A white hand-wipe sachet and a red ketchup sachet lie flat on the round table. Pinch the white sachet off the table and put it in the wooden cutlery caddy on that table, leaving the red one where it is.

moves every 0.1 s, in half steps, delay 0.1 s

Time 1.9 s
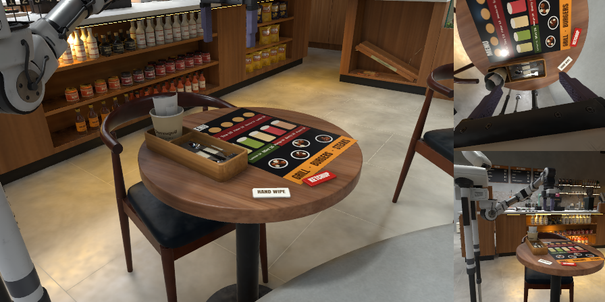C527 R500536449500600499577499437110e421504487

hold
R504508492500502500500
R510520480500506500500
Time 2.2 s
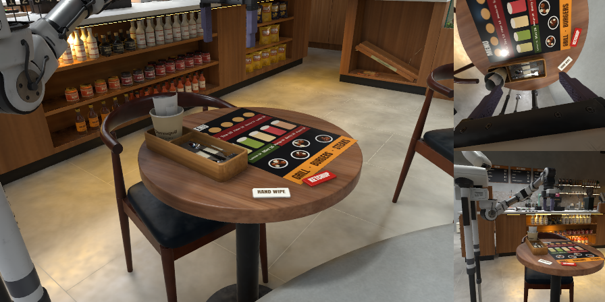C527 R500536449500600499577499437110e421504487

R518540462500516500500
R526560444500526500483
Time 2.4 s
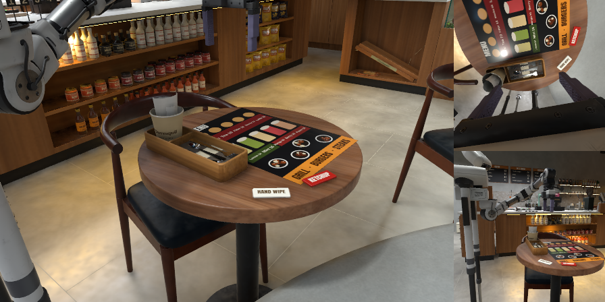C527 R501539447500600499576499435110e423505487

R532574432500534500500
R534578428500540500468e560534486
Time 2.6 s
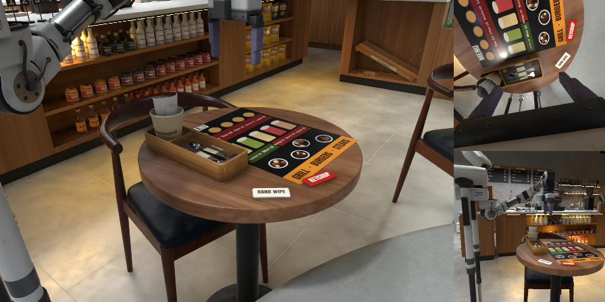C527 R505548439500600499566500425103e430509486

R534578430500544500500e560534482
R532578430500548500474e560538480
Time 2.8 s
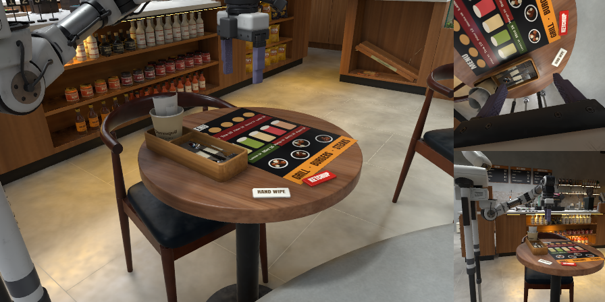C527 R507554433500600499557500418082e433511486

R534580430500550500500e562544478
R534582432500548498488e562546474
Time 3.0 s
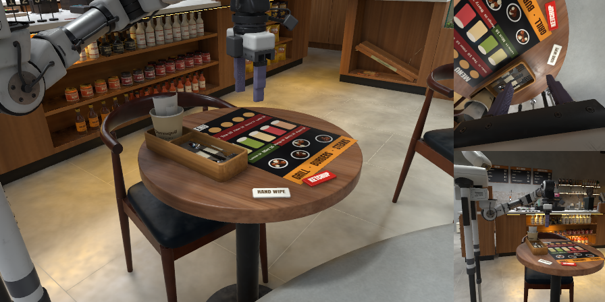C527 R511564424499600500538500408063e443517482

R532582434500546498500e560546470
R530584434500544500500e556546468
